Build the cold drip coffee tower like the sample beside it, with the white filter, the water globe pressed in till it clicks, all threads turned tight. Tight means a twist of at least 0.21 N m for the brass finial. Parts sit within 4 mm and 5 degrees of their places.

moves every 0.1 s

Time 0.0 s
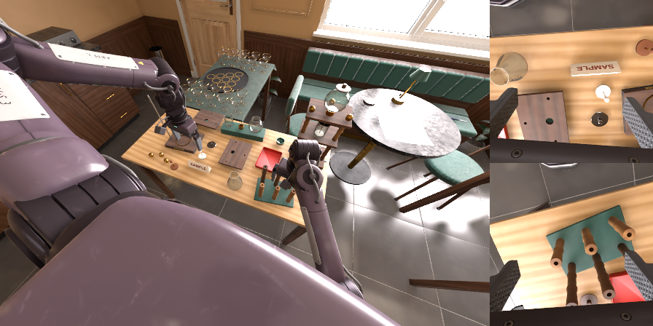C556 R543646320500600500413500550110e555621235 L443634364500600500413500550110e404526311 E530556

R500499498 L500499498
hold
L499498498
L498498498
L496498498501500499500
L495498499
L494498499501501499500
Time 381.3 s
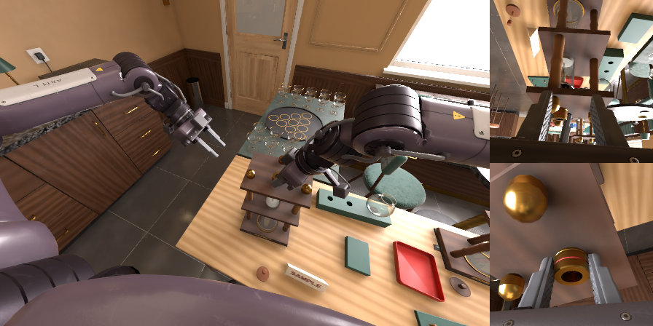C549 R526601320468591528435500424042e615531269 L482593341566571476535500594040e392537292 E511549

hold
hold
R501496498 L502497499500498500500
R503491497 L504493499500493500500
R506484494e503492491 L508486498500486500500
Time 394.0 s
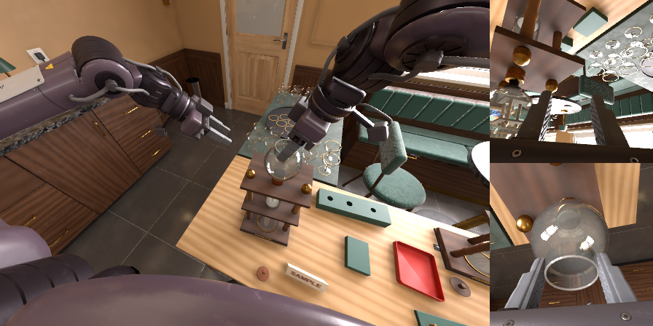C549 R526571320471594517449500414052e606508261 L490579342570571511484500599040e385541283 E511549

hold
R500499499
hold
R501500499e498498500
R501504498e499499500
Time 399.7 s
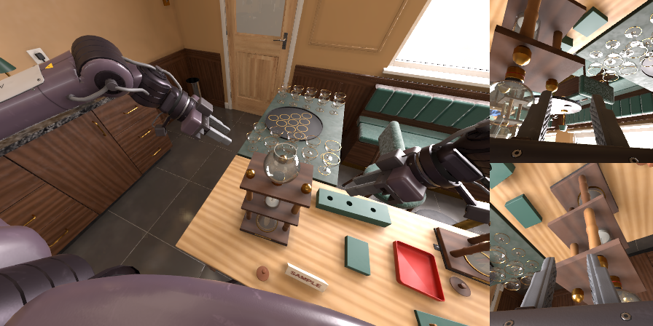C549 R570587304468589532429500430032e633542222 L489578342570571512484500599040e385541283 E511549

R544526483501508500500
R544526483500508500500
R544526483499508499500
R545526484499509498500e490519469
R546526484499509498500e489507469
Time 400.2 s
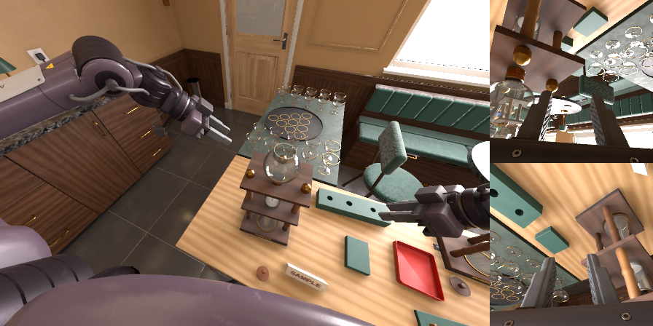C549 R592601296473589537420500440032e630562202 L489578342570571511484500599040e385541284 E511549

R545527483498508499500e489500471
R545526483498508499500e490494475
R545526483498508498500e492488480
R545526483497508498500e494483485
R544526483497509498500e495482489
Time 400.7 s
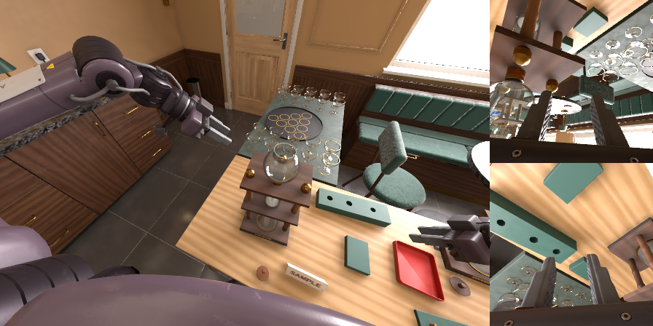C549 R620618287481591536411499455032e624558189 L489579342570571511484500599040e385541284 E511549

R544526483498509498500e498486493
R545525483498508498500e500491498
R544525483498508499500e502495501
R544526483498508499500e503498505 Le500499500
R544527483497508499500
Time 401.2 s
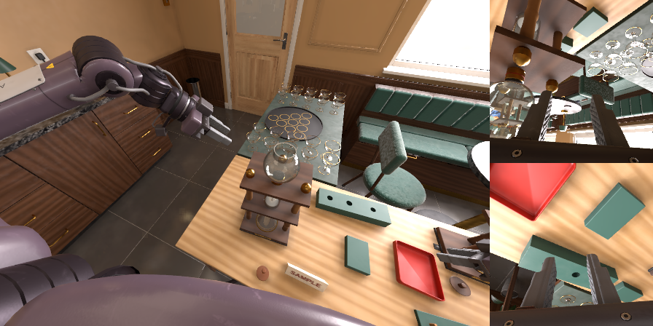C549 R646633278488593534405499470032e624554187 L489578342569571512484500599040e385540284 E511549

R544526484497508498500
R543527483497508498500
R543527483498509499500
R543526484498509499500
R543526483497508499500
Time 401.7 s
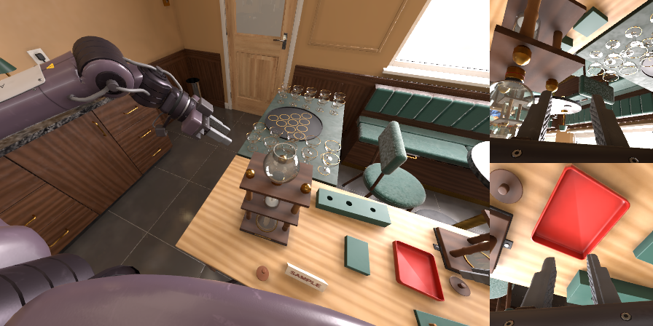C549 R671649269495595531401500485032e628553196 L489579342569571512484500599040e384540284 E511549

R543526483497508499500
R541526485498508499500
R536525487498507499500
R528523491498505499500
R520522495499504500500
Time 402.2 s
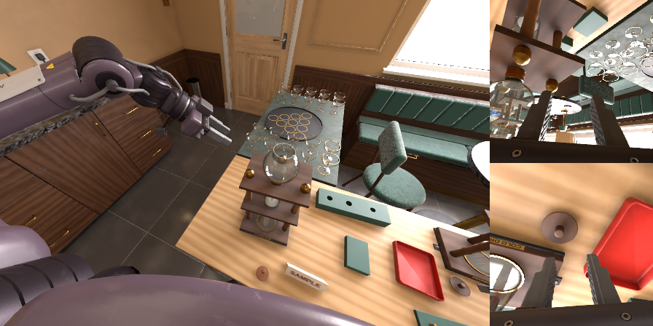C549 R692664262499596527400500498032e632556214 L489579342569571512484500599040e384540283 E511549

R512519498499503500500
R504513500
R500507500
R499502500
hold
